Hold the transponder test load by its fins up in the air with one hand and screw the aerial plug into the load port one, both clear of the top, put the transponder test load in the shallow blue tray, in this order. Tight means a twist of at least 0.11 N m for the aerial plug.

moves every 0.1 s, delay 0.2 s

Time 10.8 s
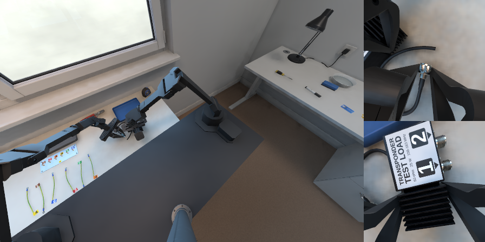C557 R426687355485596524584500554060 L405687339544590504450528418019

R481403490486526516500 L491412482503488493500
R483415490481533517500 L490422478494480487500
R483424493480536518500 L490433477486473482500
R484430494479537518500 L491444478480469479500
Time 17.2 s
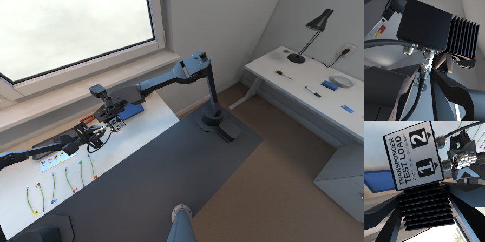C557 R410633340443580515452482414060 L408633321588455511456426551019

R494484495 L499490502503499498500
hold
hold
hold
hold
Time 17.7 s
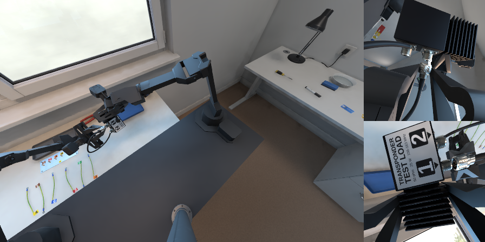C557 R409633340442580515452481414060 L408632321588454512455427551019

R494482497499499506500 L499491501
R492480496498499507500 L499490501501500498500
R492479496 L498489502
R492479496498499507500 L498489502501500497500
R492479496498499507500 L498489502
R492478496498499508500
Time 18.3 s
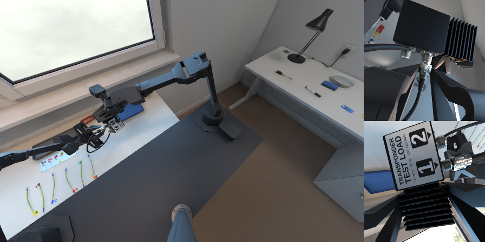C557 R409633339441579514453480414060 L408632321588453512454427551019

R493479497 L499491502
L499491502502499499500
L500492502
hold
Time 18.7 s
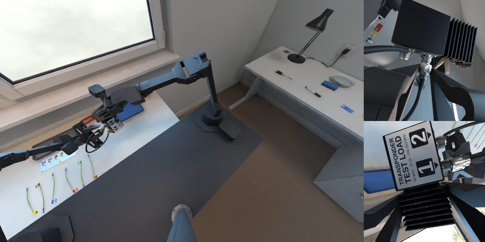C557 R408632339439578513454478414060 L407631321587452512453428551019

L501493502
L502495503501500500500
L502496503
L502491504503499501500
L501485504506498502500
L500483504508499504500
L500482503510501507500
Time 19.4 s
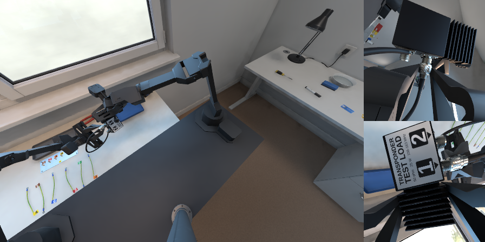C557 R407632339438578513454478414060 L407632322587453513453428551019

L500482502513503511500
L500482502515504515500
L500481502516504517500
L500481502516504518500
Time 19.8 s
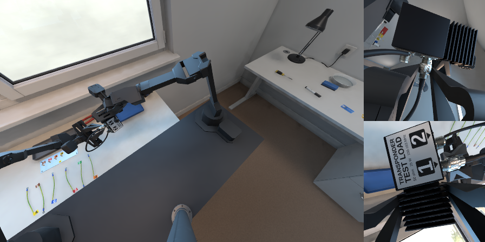C557 R407632339438578513455478414060 L407632322591460508461421548019

L500481502517505518500
L500481502517505518500
L500481501517505518500
L500481501517505518500
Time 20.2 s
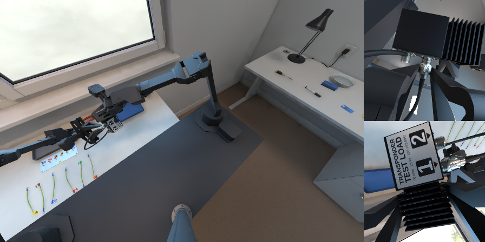C557 R407632339438578513455478414060 L407632322597477499480411541019

L500480501516504516500
L499480501514503513500
hold
L500480502510501505500
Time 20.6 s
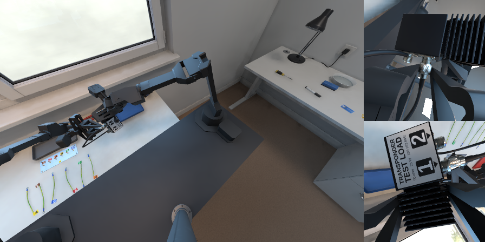C557 R407632339438578513455478414060 L407633322600494492497406533019

hold
hold
L499480498506501500500
L497479495504502498500
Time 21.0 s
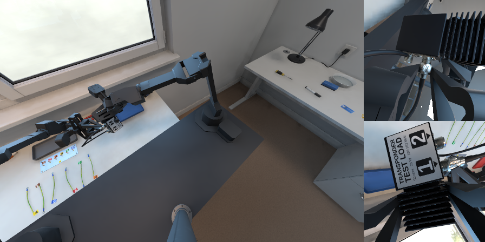C557 R407632339438577513455478414060 L407633322600498491501405530019

L497479494
L496479494
hold
hold
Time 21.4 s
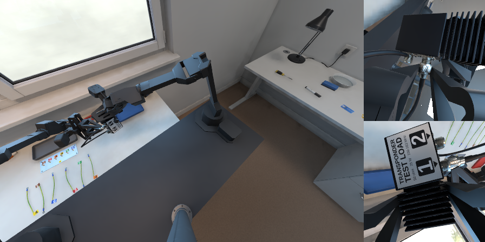C557 R407632338438577512455477414060 L407632321599497489501405531019

hold
L500490501502500500500
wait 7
L500490501502500500517
hold
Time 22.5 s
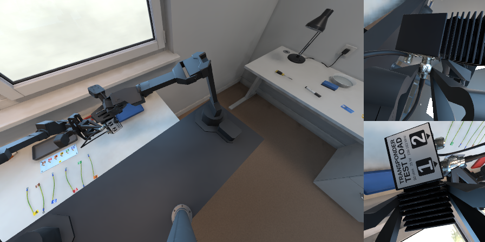C557 R407632338438577512455477414060 L407632321599497489501405532019

hold
L500486502504500500500
L499480504505501501500
L498478504505498503500
L496479503505492505500
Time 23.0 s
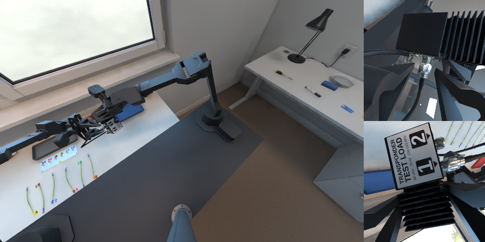C557 R407632338438577512455477414060 L407632321599497489501405532036

L495480502505483507500
L493481500504474509500
L494481498504467511500
L496482496504464512500
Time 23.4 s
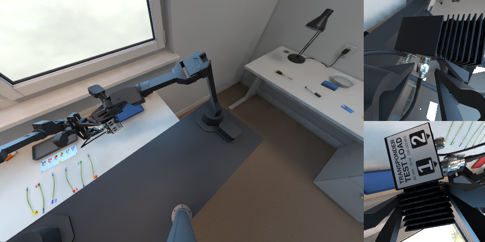C557 R407632338438577512455477414060 L406632322600502498503405532036

L498482495504463512500
L499484495503463512500
L501485496503463512500
L503486496502463512500
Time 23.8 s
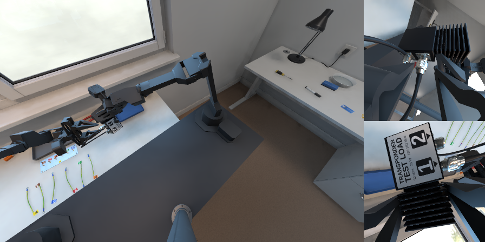C557 R407632338438577512455477414060 L405631321592515535503406533036

L504487498502464512500
L504487499502465511500
L503488499502472509500
L503489498501480505500
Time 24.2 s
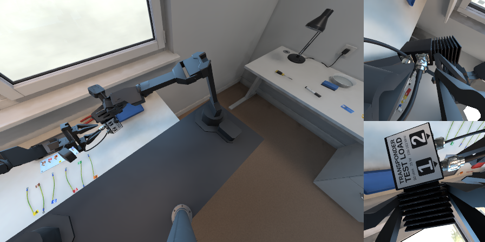C557 R407632338438577512455477414060 L405630321569526568503406534036

L502489497501488502500
hold
hold
hold
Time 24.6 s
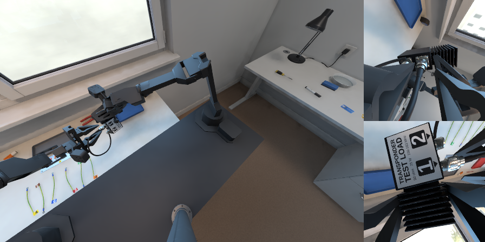C557 R407632338438577512455477414060 L406631321550532580503407535036

L501487500503499499496
L501487505504499499500
L501488509506499499500
L502490513507499499500
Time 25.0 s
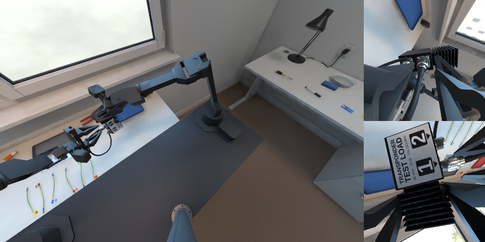C557 R407632338438577512455477414060 L406631321549532581502407536032

L503493514507498498500
L503494514506498498500
L502494511
L502493509504499498500
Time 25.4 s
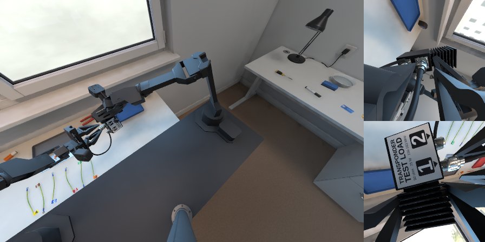C557 R407632339438577512454477414060 L406631323548529583502405532032

hold
hold
hold
L503491506503501498500
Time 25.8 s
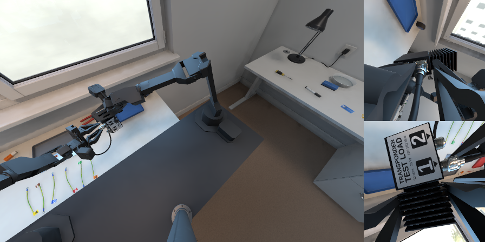C557 R407632339438577513454477414060 L406632325547527584500405531032

L503491509504502498500
L504492509504503497500
L504493508
L503493506
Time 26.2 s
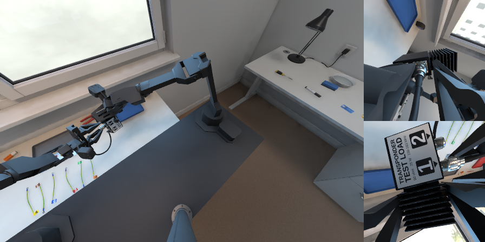C557 R407632339438577513454477414060 L406632325548526584500405530032

L502492504503501498500
hold
hold
L502494503502501500500
